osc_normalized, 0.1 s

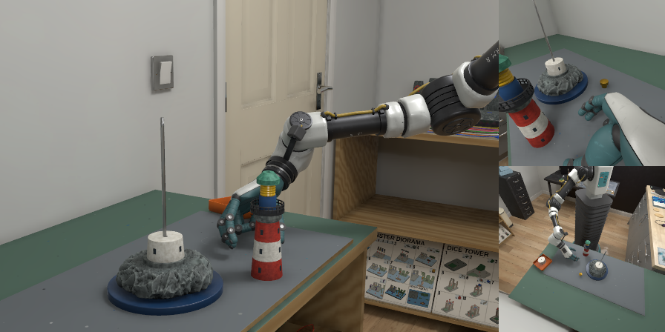R 445 -403 893, 9 70 -71, 99 -12 0, 70, tips 15 4 124, 24 89 125, 6 89 126, -10 41 66, -21 39 60. Base. Camera 764 613 1268, -28 -93 -22, -96 29 1

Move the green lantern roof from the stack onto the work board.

[0.004, 0.028, -0.003, 0.000, 0.000, 0.000, -0.45, 0.000, 0.000, 0.000, 0.000, 0.000, 0.000, 0.000, 0.000, 0.000, 0.000, 0.000, 0.000, 0.000, 0.000, 0.000, 0.000, 0.000, 0.000]
